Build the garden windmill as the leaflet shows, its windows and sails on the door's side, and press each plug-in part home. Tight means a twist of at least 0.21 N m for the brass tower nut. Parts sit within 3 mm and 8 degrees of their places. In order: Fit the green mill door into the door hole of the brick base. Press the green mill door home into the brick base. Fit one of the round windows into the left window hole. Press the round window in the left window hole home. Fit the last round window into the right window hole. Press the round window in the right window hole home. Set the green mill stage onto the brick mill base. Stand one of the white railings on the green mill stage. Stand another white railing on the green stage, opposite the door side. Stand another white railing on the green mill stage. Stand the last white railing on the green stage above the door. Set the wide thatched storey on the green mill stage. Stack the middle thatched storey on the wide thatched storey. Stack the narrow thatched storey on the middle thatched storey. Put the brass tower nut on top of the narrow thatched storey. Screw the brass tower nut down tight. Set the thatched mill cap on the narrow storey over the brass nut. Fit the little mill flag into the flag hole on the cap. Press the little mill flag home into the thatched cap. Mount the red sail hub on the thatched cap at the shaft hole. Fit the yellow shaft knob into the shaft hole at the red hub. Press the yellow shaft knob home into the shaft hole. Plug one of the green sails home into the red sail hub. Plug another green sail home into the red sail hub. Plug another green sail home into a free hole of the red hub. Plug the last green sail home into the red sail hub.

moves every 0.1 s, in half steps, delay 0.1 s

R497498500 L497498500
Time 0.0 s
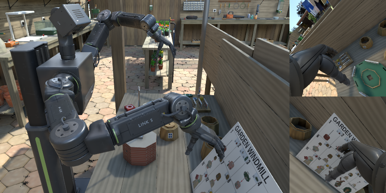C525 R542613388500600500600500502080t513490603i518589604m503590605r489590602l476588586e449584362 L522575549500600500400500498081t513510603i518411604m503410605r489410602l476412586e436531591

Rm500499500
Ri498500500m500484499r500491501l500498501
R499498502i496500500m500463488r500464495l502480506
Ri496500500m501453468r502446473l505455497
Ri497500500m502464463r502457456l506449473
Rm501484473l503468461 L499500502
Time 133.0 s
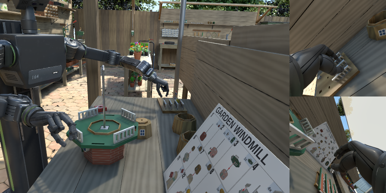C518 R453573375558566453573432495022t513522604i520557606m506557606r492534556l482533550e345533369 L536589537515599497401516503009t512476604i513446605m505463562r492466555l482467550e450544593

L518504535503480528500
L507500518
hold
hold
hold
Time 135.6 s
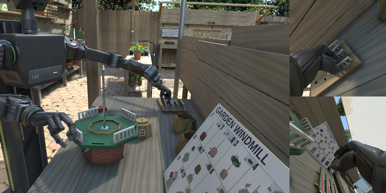C518 R453573375558566453573432495022t513522604i520557606m506557606r492534556l482533550e345533369 L539602543500600500400500492003t512471604i513449605m505463562r492466555l482467550e455547586

Lt500495500i500504500
Lt500495500i500504500
Lt500498499i500501499
Lt501494498i501506498m500500499r500500499l500500499
Lt501490496i502510496m500500497r500500497l501500498
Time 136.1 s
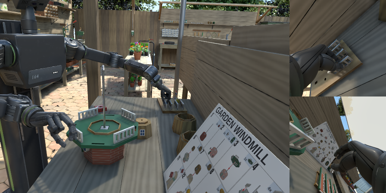C518 R453573375558566453573432495022t513522604i520557606m506557606r492534556l482533550e345533369 L539601543500600500400500492000t512467605i513451606m505463562r492466555l482467550e455547586

Lt501489496i502511496
Lt501488496i502511496m500500497l501500498
Lm500500497r500500498l501500498
Lr500500498
Lm500500497r500500498l500500498
hold
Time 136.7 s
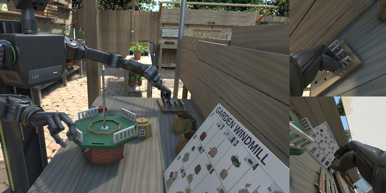C518 R453573375558566453573432495022t513522604i520557606m506557606r492534556l482533550e345533369 L539602543500600500400500492000t513466604i514452605m505463557r492466551l483467546e455547586

Lm500500498r500500498l500500498
Lm500500498r500500498
L499494499
L499472499m500500498r500499499l500499499
L499444499
L494430497499502499500
L490432493499504499500
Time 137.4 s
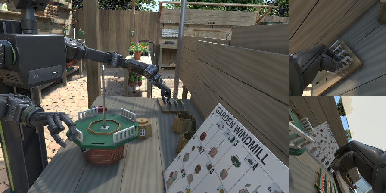C518 R453573375558566453573432495022t513522604i520557606m506557606r492534556l482533550e345533369 L539598543500600500400500492000t512466604i514452605m505463553r492466548l482466544e455546586

L483446483500510500500t502489496m500499499r499499499l500499499
L475456469500516500500
L458466449500526500500
L442470428499536499500
L427472409499546499500r500499499e496488510
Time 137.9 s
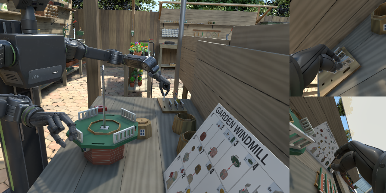C518 R453573375558566453573432495022t513522604i520557606m506557606r492534556l482533550e345533369 L535587538501600500400501501000t512466604i514452605m505462552r491465547l482465543e454542589

L417472400499552499500
L412470392497556500500
L411470391497558500500
L411468391496558499500
L411468391496558499500
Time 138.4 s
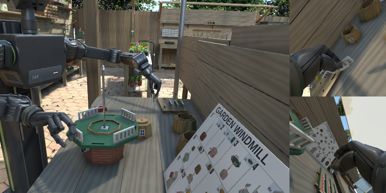C518 R453573375558566453573432495022t513522604i520557606m506557606r492534556l482533550e345533369 L519581517502600499407502536000t512466604i514452605m505462552r491464547l482465543e454541589

L411470391496558499500
L411470391499558499500
L412470390499556499500e531502452
L412470390499556499500e534502443
L412470390497558500500e535500436
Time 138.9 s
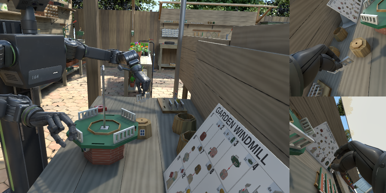C518 R453573375558566453573432495022t513522604i520557606m506557606r492534556l482533550e345533369 L501575495503600497429504570000t512466604i514452605m505462552r491464547l482465543e458542583

L411470391497558500500
L411470391497558500500
L411470391497556497500t503489496
L412470392497556497500
L417472400497552497500
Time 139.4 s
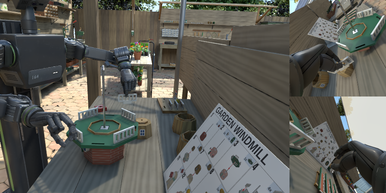C518 R453573375558566453573432495022t513522604i520557606m506557606r492534556l482533550e345533369 L483569471502600495463505593000t513466604i514452605m505462552r491464547l482465543e465542568

L431478417497544500500
R499498501 L445488436497534500500
L463502458497524500500
L476518473497516500500
L486536486
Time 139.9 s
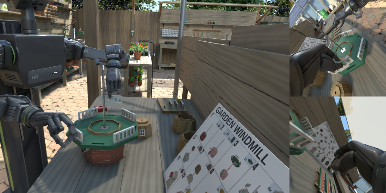C518 R453573374558566453573432495022t513522604i520557606m506557606r492534556l482533550e345533369 L469565454501600493493507600000t513466604i514452605m505462552r491464547l482465543e469543552

L493548496500504500500e496518499
L497538500
L499522501
hold
hold
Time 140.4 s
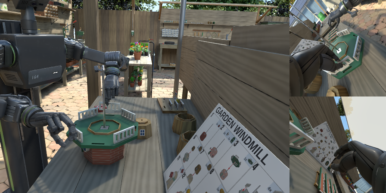C518 R453573375558566453573432495022t513522604i520557606m506557606r492534556l482533550e345533369 L467573452501600493497507600000t513466604i514452605m505462552r491464547l482465543e468546551

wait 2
L499498504
L499500504
L499506504501498499500
L499510504501498496500
L499510504
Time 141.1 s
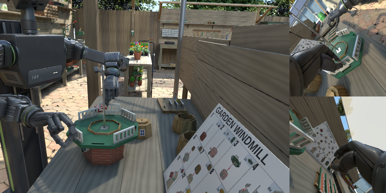C518 R453573375558566453573432495022t513522604i520557606m506557606r492534556l482533550e345533369 L467574452501600493496507600000t513466604i514452605m505462552r491464547l482465543e468546551

L499510504
L497510503
L499510501
hold
hold
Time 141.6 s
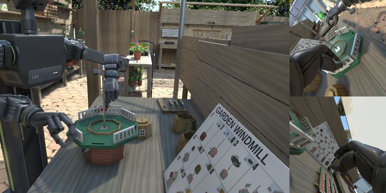C518 R453573375558566453573432495022t513522604i520557606m506557606r492534556l482533550e345533369 L467576452502600494496506600000t513466604i514452605m505462552r491464547l482465543e468547552

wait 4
L499498504
hold
hold
hold
L500506503
L500514503t501492497i501509497
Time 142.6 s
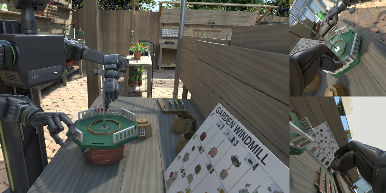C518 R453573375558566453573432495022t513522604i520557606m506557606r492534556l482533550e345533369 L467576452502600494496506600000t513466604i514452605m505462552r491464547l482465543e468547552

Lt500497499i500503499
Lt500501500i500499500
Lt500501500
Lt500502500i500498500
Lt501502500i500498500
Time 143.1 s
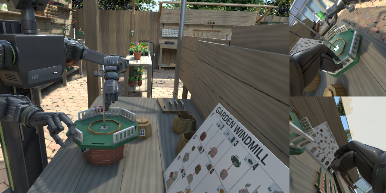C518 R453573375558566453573432495022t513522604i520557606m506557606r492534556l482533550e345533369 L467578452503600494496506600000t513468605i514451605m505462552r491464547l482465543e468548552

Lt500506500i499495500m500500501r500501501l500500501
Lt500506500m500503503r500502503l501502502
Li499498500m500503505r500501505l500502504
Lm500501504l500501503
Lm500500503r500500502
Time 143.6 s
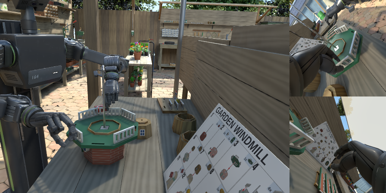C518 R453573375558566453573432495022t513522604i520557606m506557606r492534556l482533550e345533369 L467578452502600494496506600006t513474605i513446605m505465556r491466551l482467546e468548552

Lm500500502r500500502l501500501
Lm500500502l501500501
Lm500500502r500500502l500500501
Lm500500502r500500502l500500501
Lm500500502l500500501
Lr500500502l500500501
L499488504m500499501l500500501
L499464504m500499501l501500501
L501450510499498501500t500501500i500499500m500499501l501500501
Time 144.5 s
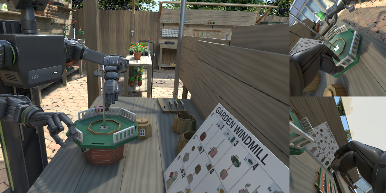C518 R453573375558566453573432495022t513522604i520557606m506557606r492534556l482533550e345533369 L467578453502600494496506600007t513475605i513446605m506464561r492466555l482467549e468548552

L506446514499496501500m500499501
L514458523497492503500l500500501
L521472533496488504500
L535488550494480508500
L552504569490472513500
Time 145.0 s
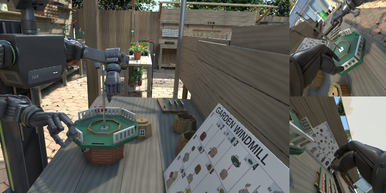C518 R453573374558566453573432495022t513522604i520557606m506557606r492534556l482533550e345533369 L469569455501600492492508599009t513475605i513445605m506463562r492466556l482467550e468544555

L568516588486464514500
L578522600484458516500
L582524610483454517500
L583524612483452517500e452496599
L585524613483452517500
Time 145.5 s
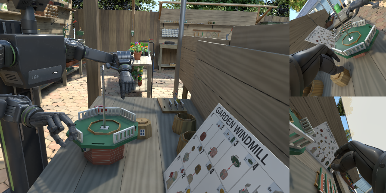C518 R453573375558566453573432495022t513522604i520557606m506557606r492534556l482533550e345533369 L483571472494598483466514593009t513475605i513445605m506463562r492466556l482467550e462546573

L586524612483452517500
L586524612483452517500
L585526610483452517500
L583526612483452517500
L583526612483454517500
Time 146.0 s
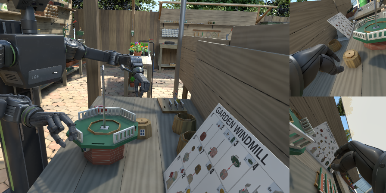C518 R453573375558566453573432495022t513522604i520557606m506557606r492534556l482533550e345533369 L501576495490594467435519573009t513475605i513445605m506463562r492466556l482467550e452545591

L583526612483454517500
L583526612483452517500
L583526612483452517500
L583524612483452517500
L583526609483452517500e497498503
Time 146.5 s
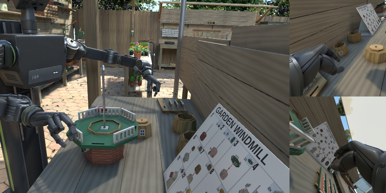C518 R453573375558566453573432495022t513522604i520557606m506557606r492534556l482533550e345533369 L519582518492588452412516545009t513475605i513445605m506463562r492466556l482467550e445543598

L583526609483452517500
L583526609486452517500
L582526610486452517500
L575524600486456517500
L565520588486462514500
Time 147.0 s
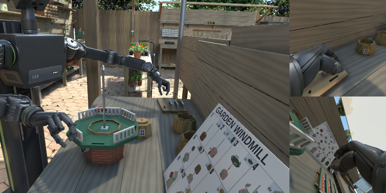C518 R453573375558566453573432495022t513522604i520557606m506557606r492534556l482533550e345533369 L537587540499580440401507511009t513475605i513445605m506463562r492466556l482467550e446544597

L547516561490472510500
L525508534
hold
hold
hold
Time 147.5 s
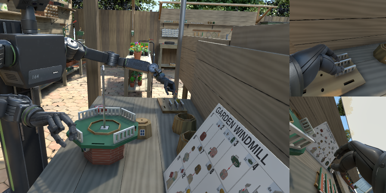C518 R453573375558566453573432495022t513522604i520557606m506557606r492534556l482533550e345533369 L547590553505576435400500492009t513475605i513445605m506463562r492466556l482467550e448547593

hold
hold
L497498497
L499498496
hold
hold
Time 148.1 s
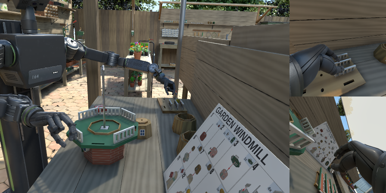C518 R453573375558566453573432495022t513522604i520557606m506557606r492534556l482533550e345533369 L547590552505576436400500492009t513475605i513445605m506463562r492466556l482467550e448547593

hold
L497514494
L497532489
L499544484
L500548483
L500544486
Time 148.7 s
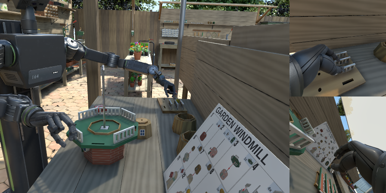C518 R453573375558566453573432495022t513522604i520557606m506557606r492534556l482533550e345533369 L547594551505576436400500492009t513475605i513445605m506463562r492466556l482467550e449549592

L499540487
L500526492
hold
L499502499
hold
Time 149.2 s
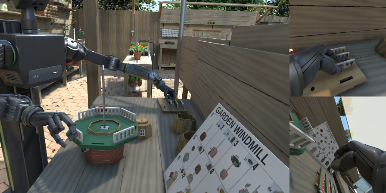C518 R453573375558566453573432495022t513522604i520557606m506557606r492534556l482533550e345533369 L547602548505576436400500492009t513475605i513445605m506463562r492466556l482467550e450553589

hold
Lt499494500i500505500
hold
Li501505500
Lt500495500i501506500
Lt501495500i501505500
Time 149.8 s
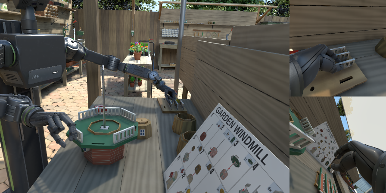C518 R453573375558566453573432495022t513522604i520557606m506557606r492534556l482533550e345533369 L547602548505576436400500492001t512470605i513450606m506463562r492466556l482467550e450553589

Lt500495500i500506500
Lt500497499i500504499
Lt501493497i501508497m500500499r500500498l500500499
Lt501488495i502512495m500500497l501500498
Lt501487495i502512495r500500497
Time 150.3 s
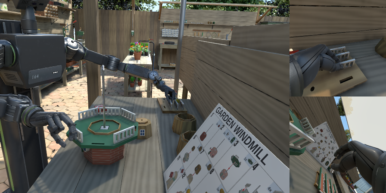C518 R453573375558566453573432495022t513522604i520557606m506557606r492534556l482533550e345533369 L547602548505576436400500492000t512468605i513453606m506463562r492466555l482467550e450553589

Lt501486495i502512495m500500497l501500498
Lm500500497r500500498l501500498
Lt502487495r500500498l500500498
Lm500500497r500500498l500500498
hold
Li502513495m500500498r500500498l500500498
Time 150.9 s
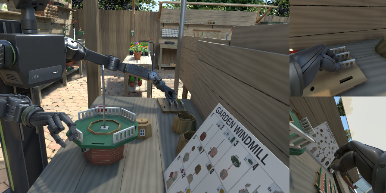C518 R453573375558566453573432495022t513522604i520557606m506557606r492534556l482533550e345533369 L547602548505576436400500492000t512467604i514454606m506463557r492466551l482467546e450553589

Lm500500498r500500498
hold
L497494500
L497470500m500499499r500499499l500499499
L497442500
L497428500
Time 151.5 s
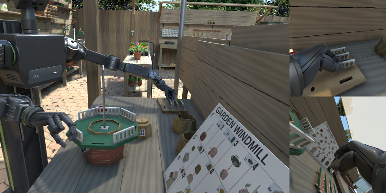C518 R453573375558566453573432495022t513522604i520557606m506557606r492534556l482533550e345533369 L547600548505576436400500492000t512467604i513454606m506462553r492466549l482466544e450552589

L496432496
L493448487r500499499l500499499e500470514
L489462477
L480472455
L470476431
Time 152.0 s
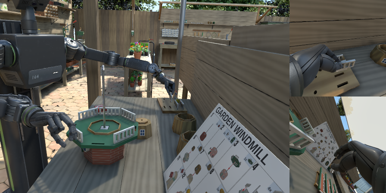C518 R453573375558566453573432495022t513522604i520557606m506557606r492534556l482533550e345533369 L546588546505576436400500492000t512467604i513454606m506462553r492465547l482465543e449546593

L460478404
L452474384
L448474374
L446472370
L445472368500502500500
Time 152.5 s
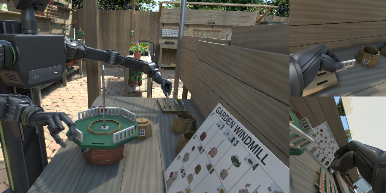C518 R453573375558566453573432495022t513522604i520557606m506557606r492534556l482533550e345533369 L538584525505577436400500492000t512467604i513454606m506462553r492465547l482465543e449544594

L446472370
L446472370
L446472370e534520443
L446472370e537520435
L446472370499502499500e538518428
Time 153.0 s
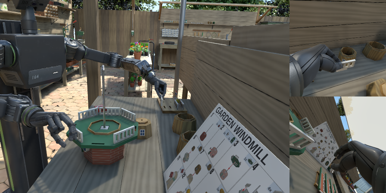C518 R453573375558566453573432495022t513522604i520557606m506557606r492534556l482533550e345533369 L527578497505577436400500492000t512467604i513454606m506462553r492465547l482465543e455547585

L446472370e538522417
L446472370e537518410
L446472370e535516402
Re504494499 L446472370e533510394
L446474370e528508390
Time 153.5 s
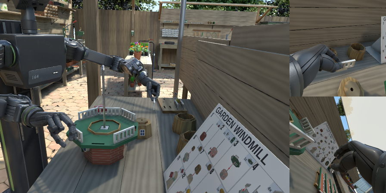C518 R453573375558566453573432495022t513522604i520557606m506557606r492534556l482533550e345533369 L516573469505577436400500493000t512467604i513454606m506462553r492465547l482465543e463551569

L446472370e523504384
L445474371500502500500e516500380
L446472373e509496378
L449474378e503490381
L452476387e497488387
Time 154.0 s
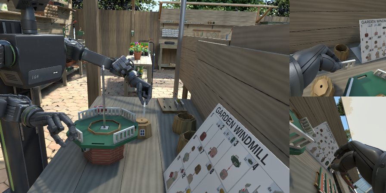C518 R453573375558566453573432494022t513522604i520557606m506557606r492534556l482533550e345532369 L505567442504577436400500494000t512467604i513454606m506462553r492465547l482465543e467552544

L462482411e493490411
L472490438e492494435
L483504466499500499500e493500462
L490518482
L496538493
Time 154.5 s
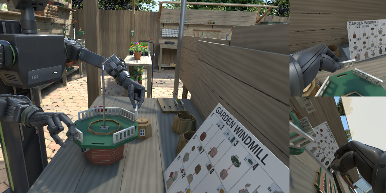C518 R453573374558566453573432495022t513522604i520557606m506557606r492534556l482533550e345532369 L499566426504577436400501494000t512467604i513454606m506462553r492465547l482465543e466550527

L496550499
L497542503
hold
L500508503
hold
